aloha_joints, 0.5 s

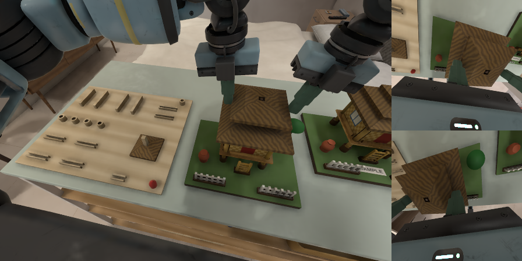R joints 128 38 -82 99 104 -93 64, 507 -143 206, -1 17 -98, -2 -98 -17, 0. L joints 130 17 -86 88 -78 87 -107, 513 2 201, 2 -17 -98, 0 -98 17, 0. Torso joints 384. Base. Head 12 51. Camera 197 15 461, 62 13 -78, 20 -98 0
[2.267, 0.292, -1.503, 1.538, -1.354, 1.527, -1.872, 0.00, 2.229, 0.659, -1.440, 1.732, 1.820, -1.622, 1.125, 0.00, 0.384, 0.000, 0.000, 0.000, 0.201, 0.892]

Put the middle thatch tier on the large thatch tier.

[2.217, 0.296, -1.522, 1.567, -1.395, 1.469, -1.862, 0.00, 2.173, 0.670, -1.451, 1.768, 1.779, -1.564, 1.130, 0.00, 0.384, 0.000, 0.000, 0.000, 0.200, 0.892]
